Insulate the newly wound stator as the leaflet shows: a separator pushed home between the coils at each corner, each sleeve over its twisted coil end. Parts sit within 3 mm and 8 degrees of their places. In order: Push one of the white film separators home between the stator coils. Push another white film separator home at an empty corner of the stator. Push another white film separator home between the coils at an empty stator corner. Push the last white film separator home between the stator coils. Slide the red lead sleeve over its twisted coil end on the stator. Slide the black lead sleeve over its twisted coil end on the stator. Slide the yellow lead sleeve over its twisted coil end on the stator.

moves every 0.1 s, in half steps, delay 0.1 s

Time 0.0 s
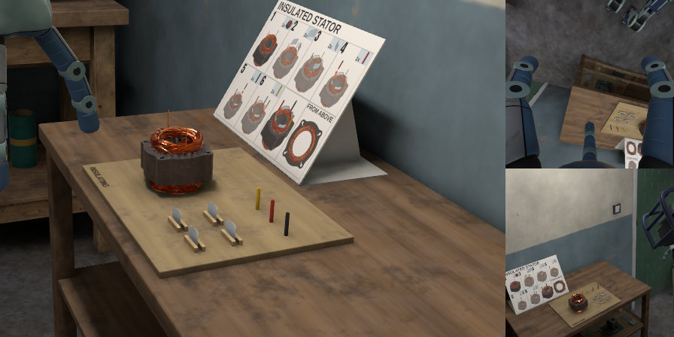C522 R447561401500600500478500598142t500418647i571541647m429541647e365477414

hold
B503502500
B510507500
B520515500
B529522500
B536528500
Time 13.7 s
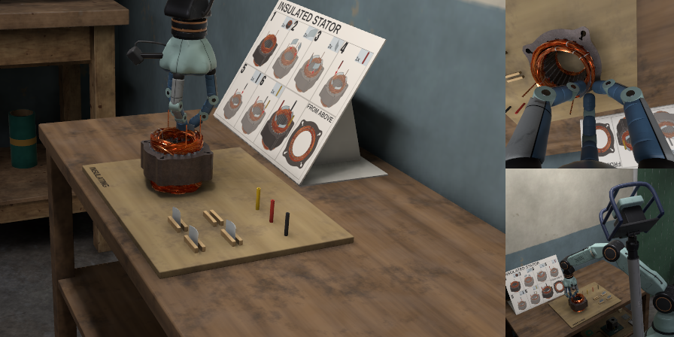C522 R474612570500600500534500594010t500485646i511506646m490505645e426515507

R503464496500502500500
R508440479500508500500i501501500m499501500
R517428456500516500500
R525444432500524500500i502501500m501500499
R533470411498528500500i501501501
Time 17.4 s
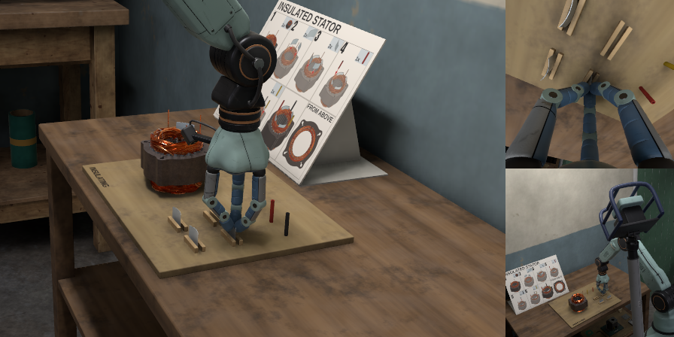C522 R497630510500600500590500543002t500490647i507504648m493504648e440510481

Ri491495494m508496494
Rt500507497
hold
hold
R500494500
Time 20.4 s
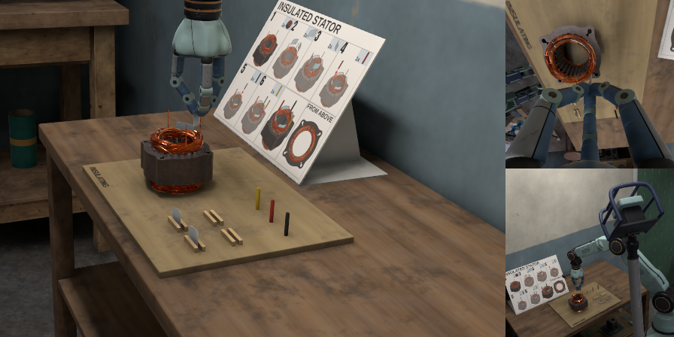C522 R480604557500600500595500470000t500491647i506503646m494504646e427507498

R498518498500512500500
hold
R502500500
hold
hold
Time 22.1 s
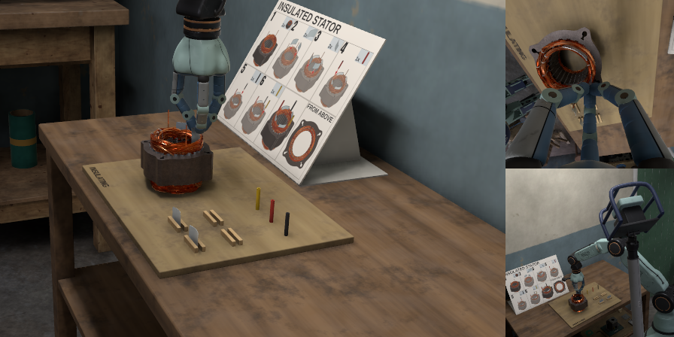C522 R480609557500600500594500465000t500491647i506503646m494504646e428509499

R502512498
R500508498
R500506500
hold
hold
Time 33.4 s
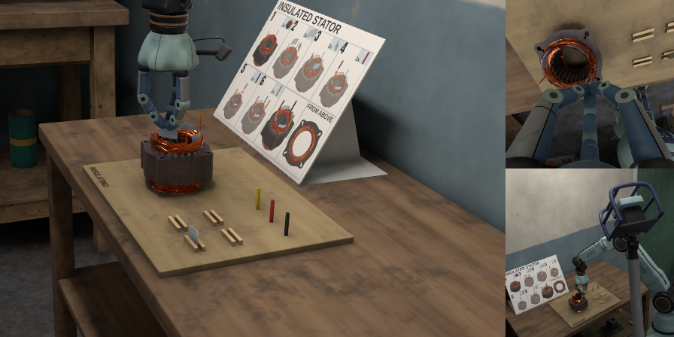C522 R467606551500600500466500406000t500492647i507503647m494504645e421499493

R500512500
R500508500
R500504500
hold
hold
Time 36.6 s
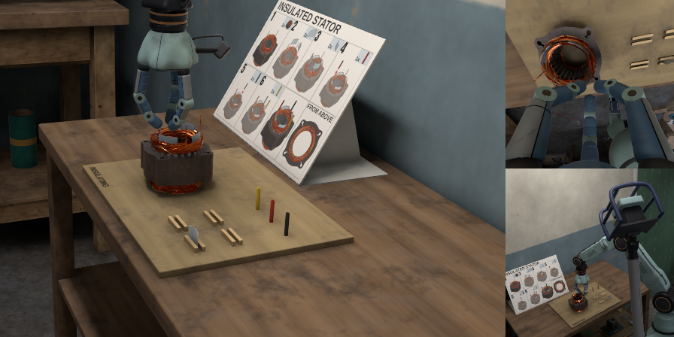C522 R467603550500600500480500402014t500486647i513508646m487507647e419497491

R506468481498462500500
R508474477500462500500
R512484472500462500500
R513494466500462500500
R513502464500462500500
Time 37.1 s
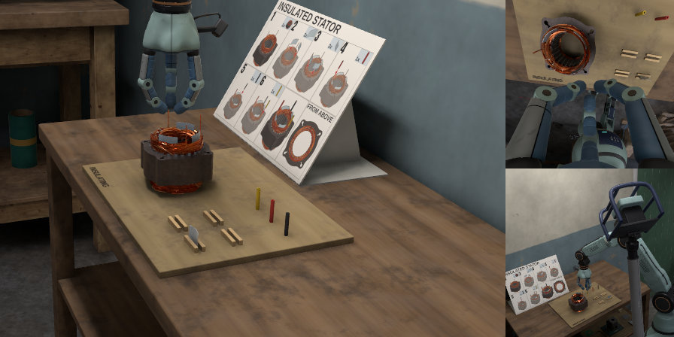C522 R470596543500600500516500401014t500486647i513508646m487507647e418494486

R513506464500460500500
R511508463498462500500
R510512467498462500500
R510516467500462502500
R512516468500462502500
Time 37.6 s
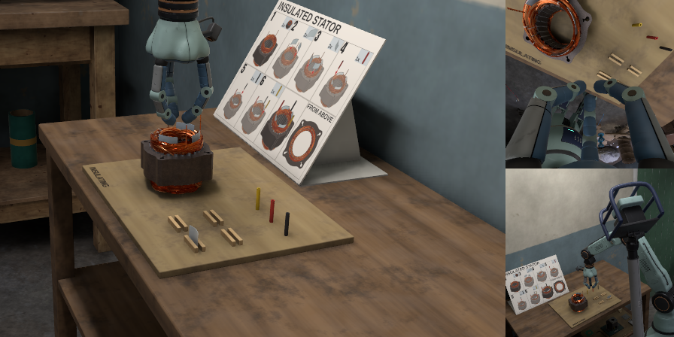C522 R473599534500600500550500413014t500486647i513508646m487507647e419493482

R512516468500462500500
R510518467500462500500
R510520469500462500500
R510522469500462500500
R510522469500462500500
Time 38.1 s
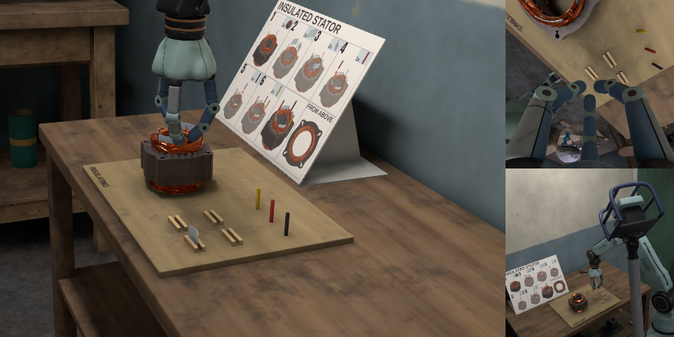C522 R476604525499600500577501437014t500486647i513508646m487507647e421493480

R510522471500462498500
R510522471498462500500
R512520470498462500500
R510520469500462500500
R510522471500462500500
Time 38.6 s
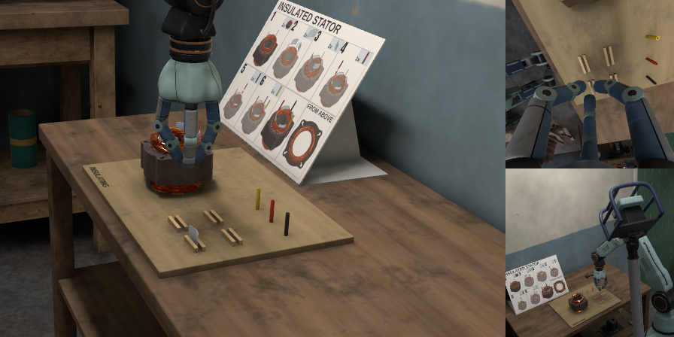C522 R478609518500600500594500465014t500486647i513508646m487507647e423494478

R510522471500462500500
R510522471500462500500
R510524471500462500500
R509526473500462500500
R509528475500462500500
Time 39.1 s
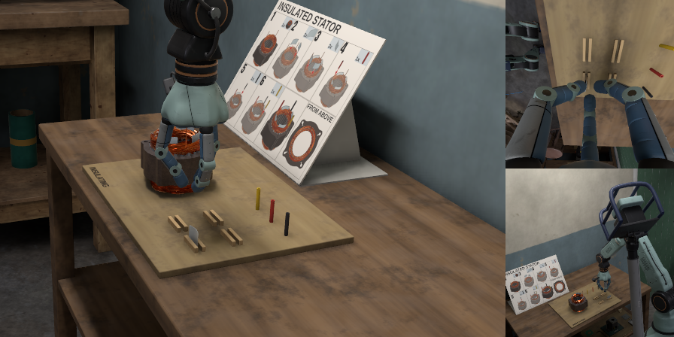C522 R481616509500600500600500504014t500486647i513508646m487507647e427496476

R506528477500462500500
R506530479500462498500
R505530485500466500500
R504530491500470500500
R503520494500480500500
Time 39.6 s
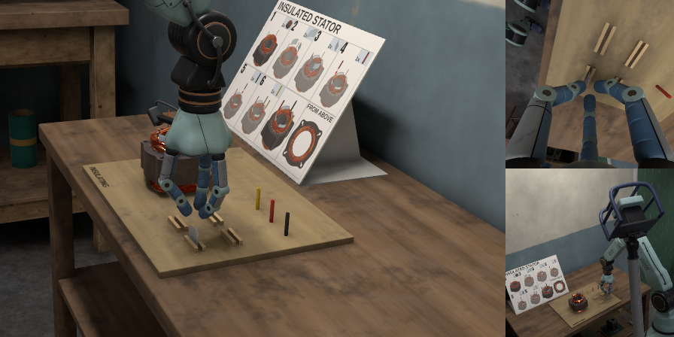C522 R483624504500600500593500537014t500486647i513508646m487507647e432499476

R500510498
hold
hold
hold
hold
R500510500
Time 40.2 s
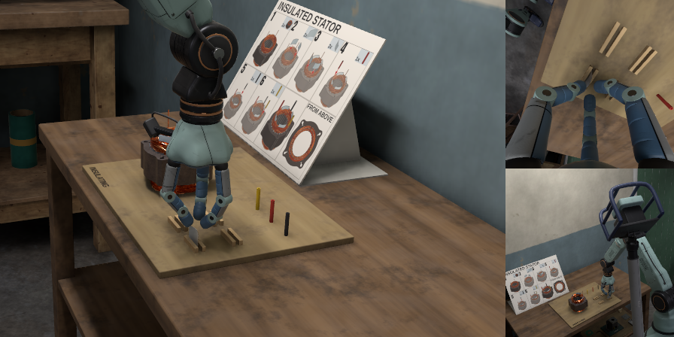C522 R483626504500600500590500543014t500486647i513508646m487507647e432500476

R500522500
R500522500
R500516500
R500508500
R500504500
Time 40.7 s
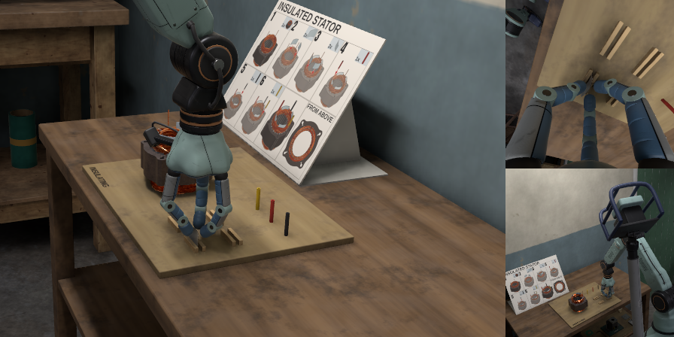C522 R483630504500600500590500543014t500486647i513508646m487507647e434502477

hold
Rt500505500i496498500m505497500
hold
Rt500505500i496498500m505497500
Rt500505500i496497500m505497500
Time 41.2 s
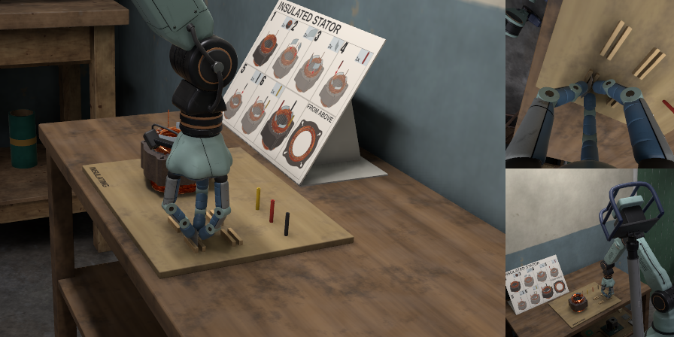C522 R483631504500600500590500543006t500490647i510506647m491505647e434502477

Rt500505500i496497500m505497500
Rt500501499i499499499m502499499
R500500500t500504497i495497497m506496496
Rt500508495i492495494m509494493
hold
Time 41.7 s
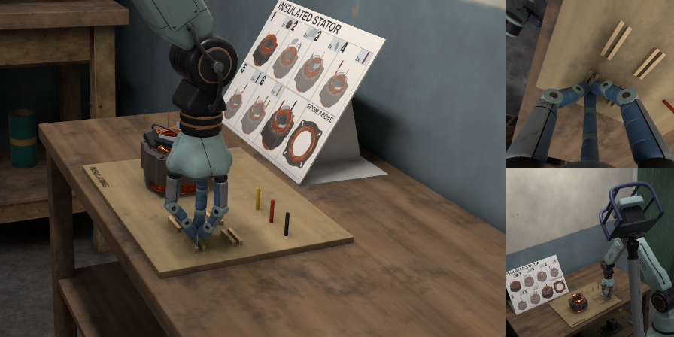C522 R483630504500600500590500543000t500492647i508505646m494504647e434502477

hold
Rt500507497
R500498500
R500494500
R500486500
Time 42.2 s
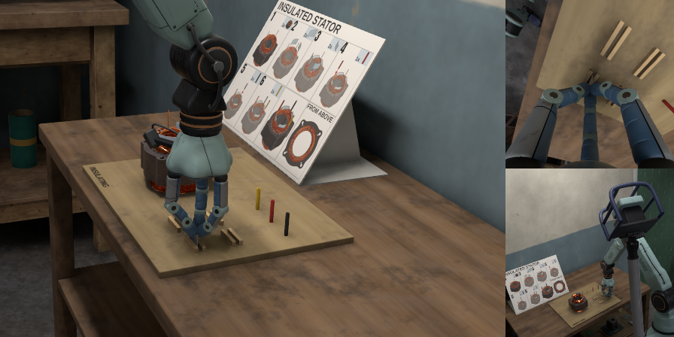C522 R483630504500600500590500543000t500492647i507504645m495504646e434502477

R500476500
R500464500
R500454500
R500448500
R500456500
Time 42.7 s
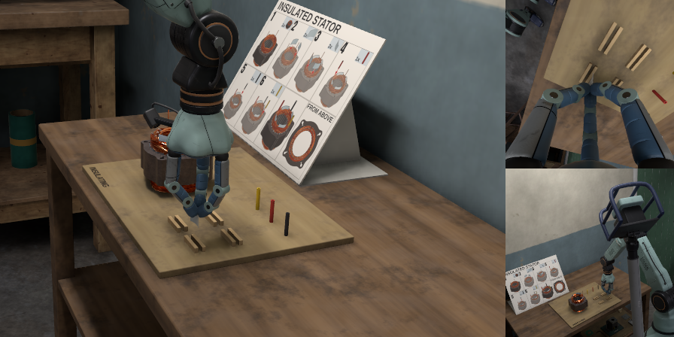C522 R483621504500600500590500543000t500492647i507505645m495504646e430498475

R500470500
R502484500
hold
R500500500
hold
R500500502500498500500
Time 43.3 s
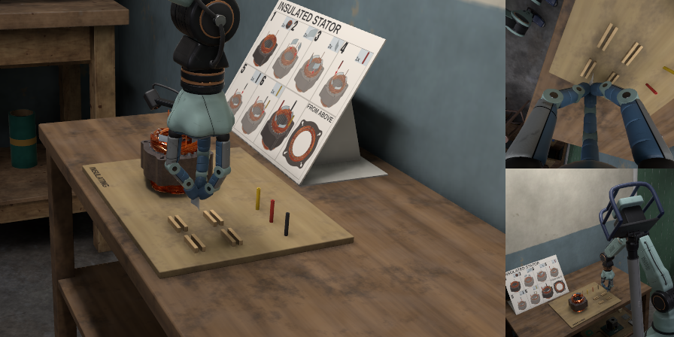C522 R483615504500600500590500543000t500492647i507505645m495504646e427495474

R496492511500488500500
R492484521500478500500
R490476529500470500500
R490474533500464500500
R490474533500462500500
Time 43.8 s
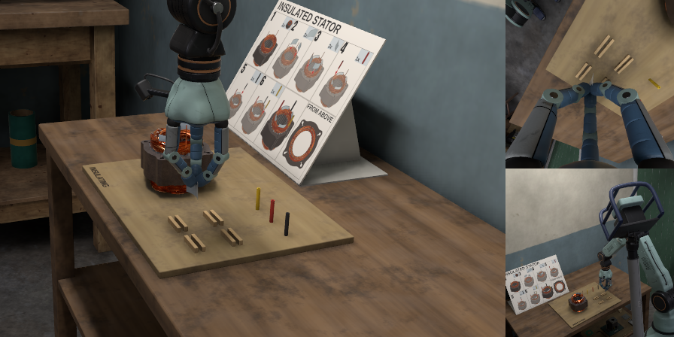C522 R481611510500600500579500561000t500492647i507505645m495504646e424493475

R488474532500462500500
R487472534500462500500
R487472534500460500500
R488474532500460500500
R488474532500462500500
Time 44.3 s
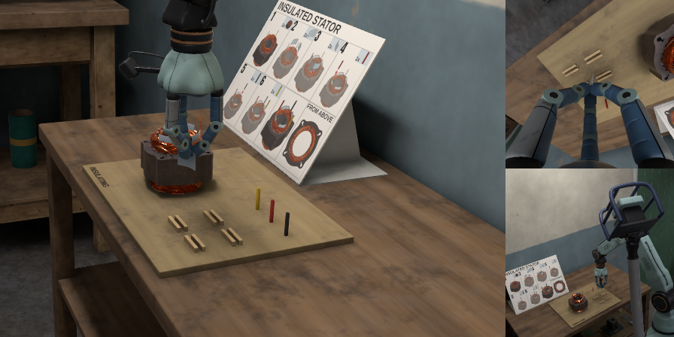C522 R478604518500600500552500586000t500492647i507505645m495504646e421492477

R487474534500462500500
R489476537500462500500
R487478536500462502500
R487480536502462502500
R487484536502462500500
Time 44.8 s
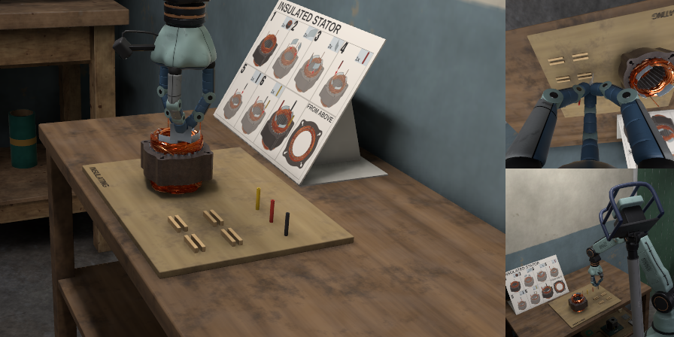C522 R474597528500600500518500598000t500492647i507505645m495504646e418491479

R487486538500462500500
R484488540500464500500
R486492542500462500500t500507496m507494496
R484494542500462500500
R484496542500462500500
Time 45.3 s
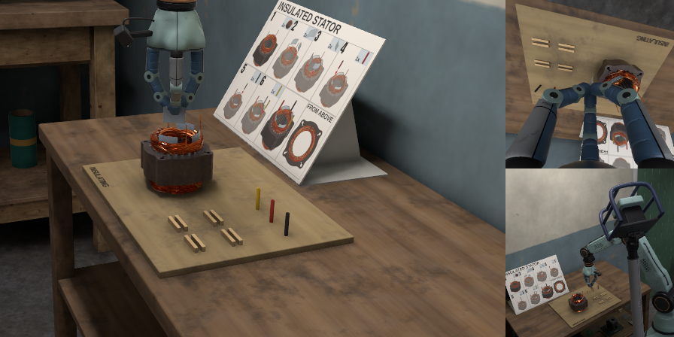C522 R470594539500600500482500598000t500492646i507505645m494504646e417492484

R486498542502462500500
R486500542502462500500
R484500540500462500500
R484500540500462500500
R486502542500462500500
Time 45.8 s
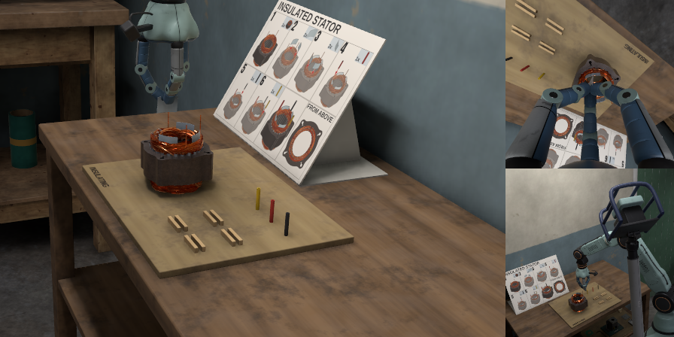C522 R466594549500600500451500587000t500492646i507505645m494504647e417494488

R486502542500462500500
R484502542500462500500
R484506540502462500500
R487516534502462500500
R490528529500462500500
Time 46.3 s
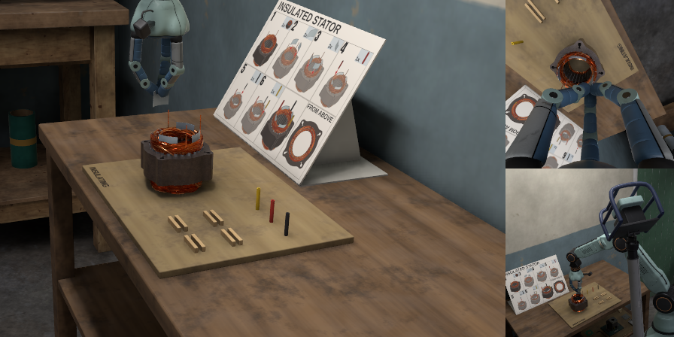C522 R462596561500600500421500562000t500492646i507505645m494504647e417499496

R494536519500462500500
R497542507500462500500
R498538502502468500500
R500530500502476498500
R500516500500486498500
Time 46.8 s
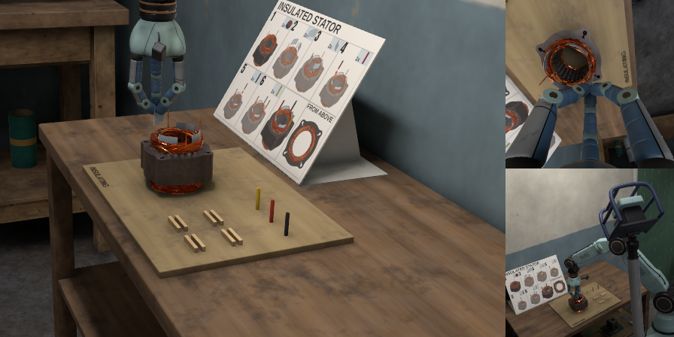C522 R461605563500600501406500534000t500492646i507505645m494504647e419502500

R500504500500496500500
hold
hold
hold
R498504498
R498508498
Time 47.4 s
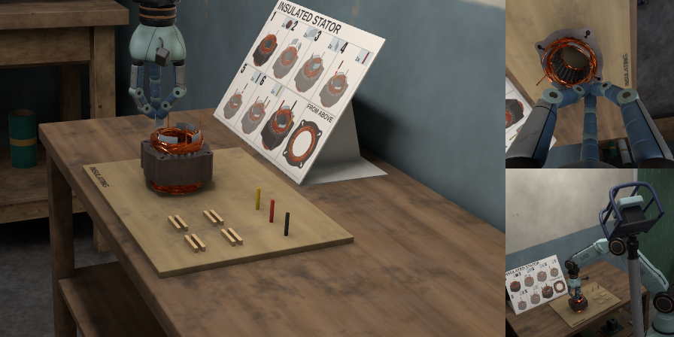C522 R461606563500600501405500533000t500492646i507505645m494504647e419503500

R500512500
R500514500
hold
R500502500
hold
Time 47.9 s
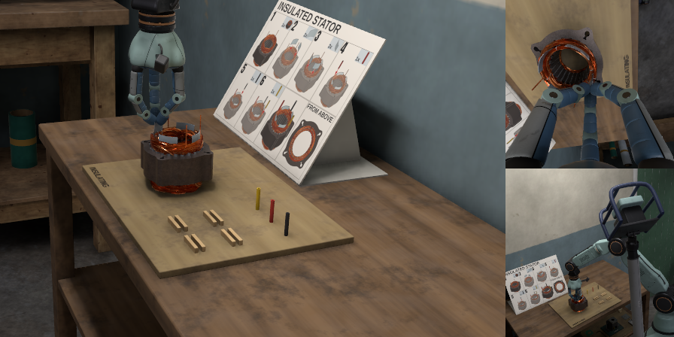C522 R461608563500600501406500533000t500492646i507505645m494504647e419503500

hold
R500506500
R500512500
R498514500
R498512500
R500510502
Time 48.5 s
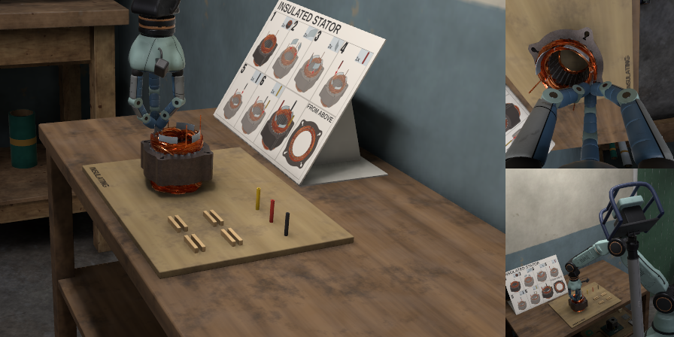C522 R461611563500600500406500533000t500492646i507505645m494504647e420504501

R500508500m507493495
hold
hold
hold
Rt500503499i496498499m503497498
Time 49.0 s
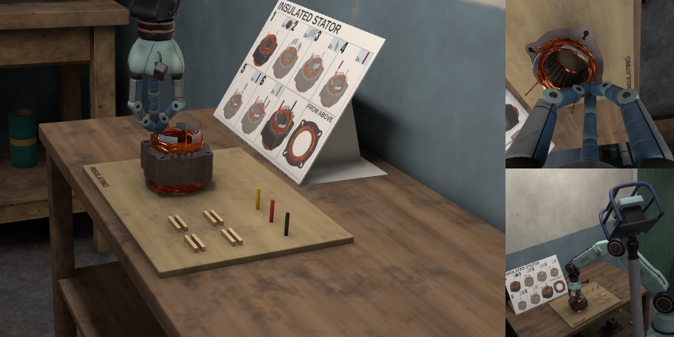C522 R461611563500600501406500533000t500492646i507504645m495504646e420505501

Rt500501500i499500500m500500501
Rt500498500i502501500m498501500
R500504500t500496499i504502499m496502500
Rt500494499i503502500m493504500
Ri503502501m492504501
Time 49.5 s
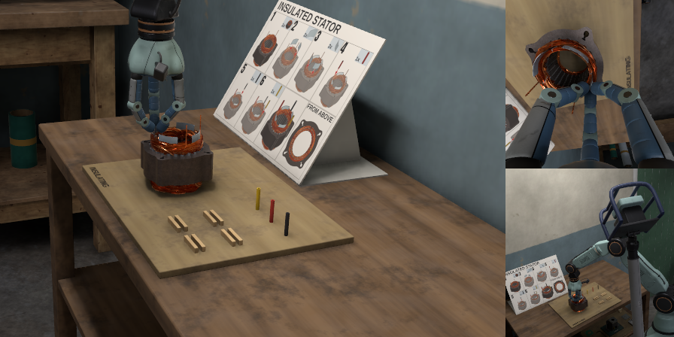C522 R461612563500600501406500533004t500489646i509506645m494505645e420505501

Rt500498500i503502501m492504501
Ri504502502m493503502
hold
Ri504502502m500499500
Ri505503503m502498500
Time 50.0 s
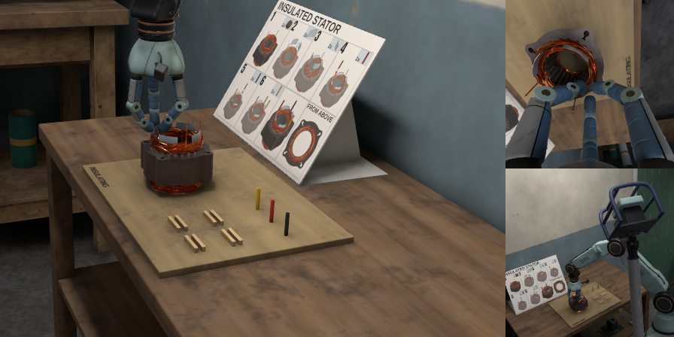C522 R461612563500600501406500533014t500485646i511506645m485509647e420505501

hold
Rm502499500
R498494500i506503503
R500478500
R509454494500502500500i502501501
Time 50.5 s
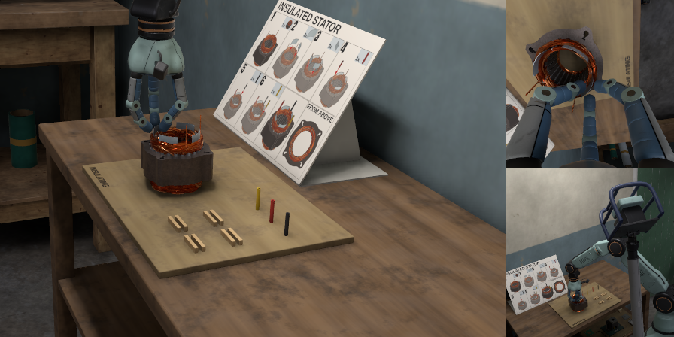C522 R461610563500600500406500533015t500485646i515509648m487507647e420504501

R524432482500504500500i498499499
R545434466500506500500
R566456452498508500500i497499499
R580480444498510500500
R585498441500510500500
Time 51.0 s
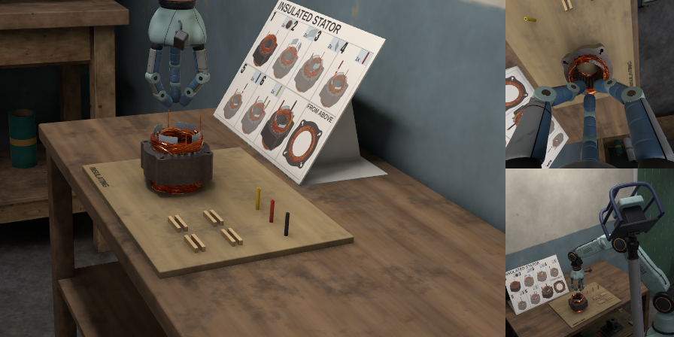C522 R475597553500600500408500539014t500485646i513508647m487507647e422501493

R585512439500510500500
R583522439500510500500
R578534442498510500500
R576546445498510500500
R571558448500510498500
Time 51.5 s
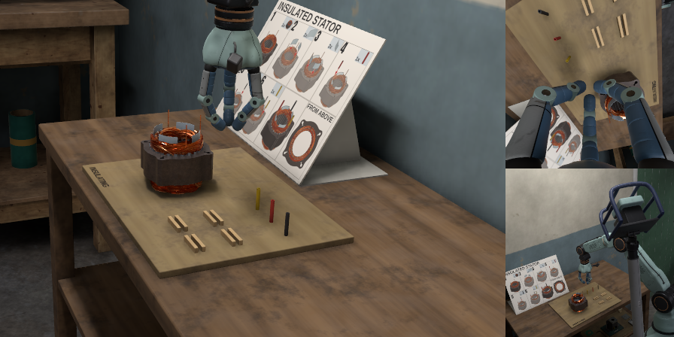C522 R496604538499600500412499547013t500485646i512508647m487507647e434508489

R569564450500510498500
R559562456500510498500
R548564464500510498500
R531554477500508498500
R514540489498508500500
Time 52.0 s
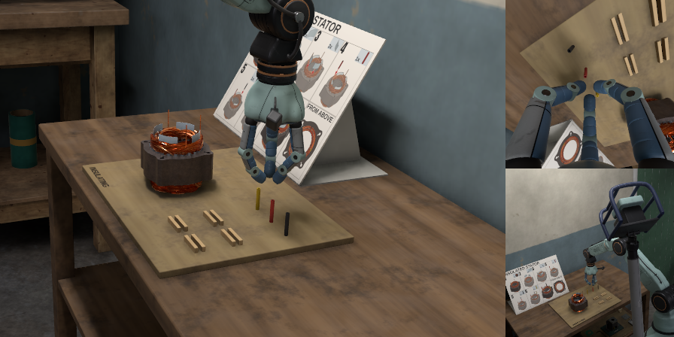C522 R511620527500600501416499555013t500485646i512508647m487507647e444519488

R505524495
R500510500500502498500
hold
hold
hold
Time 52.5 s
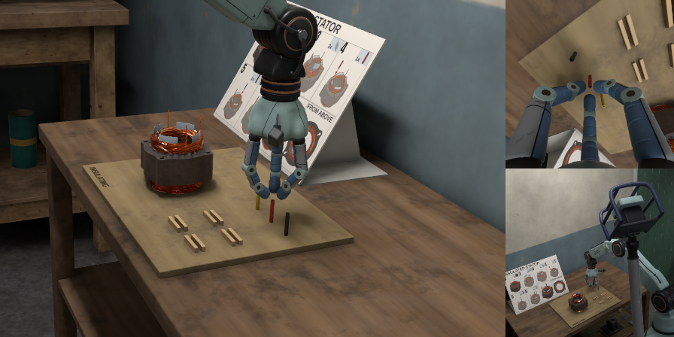C522 R511623527500600500418500557013t500485646i512508647m487507647e445521488

hold
R500510500
R500520502
R498526502
R498526502
R500520500
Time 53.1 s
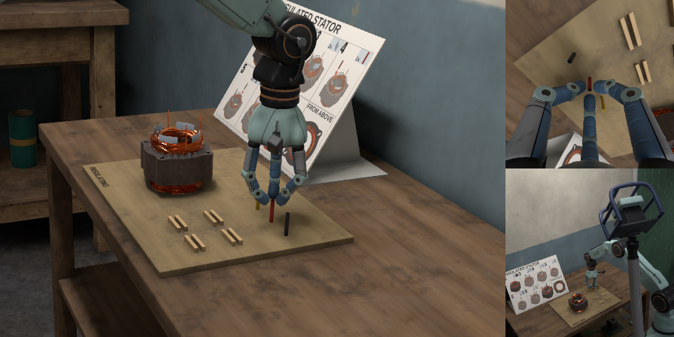C522 R511627527500600500418500557013t500485646i512508647m487507647e446523489

R500512500
R500506500
hold
Rt500504500i495497500m504498500
hold
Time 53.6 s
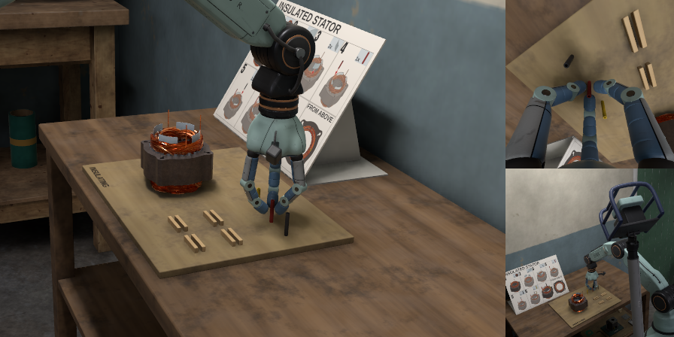C522 R511630527500600500418500557013t500486646i512507647m487507647e447524489

Rt500504500i495497499m505498500
Rt500504500i495497499m505497500
Rt500505500i495497500m505497500
Rt500502499i496498498m504498498
Rt500505496i492495494m508495494
